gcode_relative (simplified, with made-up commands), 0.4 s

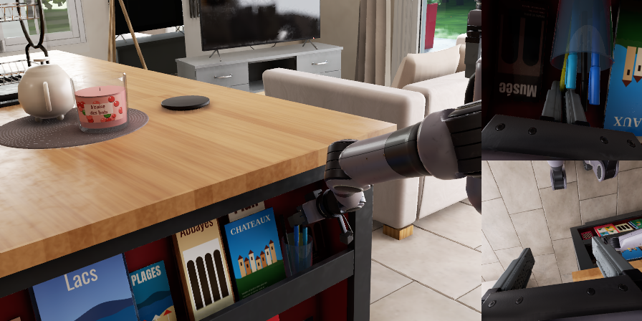R 314 -172 1035, 0 0 -100, 0 100 0, 94. L 660 66 639, 82 8 -57, -4 100 7, 10. Camera -361 941 1272, 78 -54 -33, -59 -81 -5

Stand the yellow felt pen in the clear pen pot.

T2 G91 G1 X3.4 Y0.3 Z-4.4 A-0.4 B1.7 C-0.4 S0.0
